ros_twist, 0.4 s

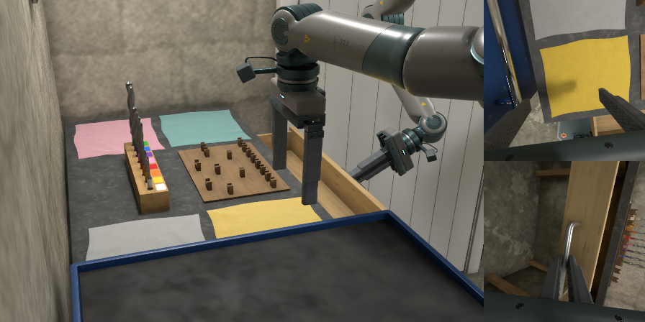R 309 -196 722, 85 22 -47, 46 12 88, 12. L 532 262 954, 0 0 -100, 25 -97 0, 128. Camera 656 1120 1378, -4 -91 -41, -100 4 -1

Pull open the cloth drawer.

right_twist: {linear: {x: -0.024, y: -0.008, z: 0.000}, angular: {x: 0.00, y: 0.00, z: 0.00}}
right_gripper: {position: 0.000}
left_twist: {linear: {x: 0.000, y: 0.000, z: 0.000}, angular: {x: 0.00, y: 0.00, z: 0.00}}
left_gripper: {position: 0.128}
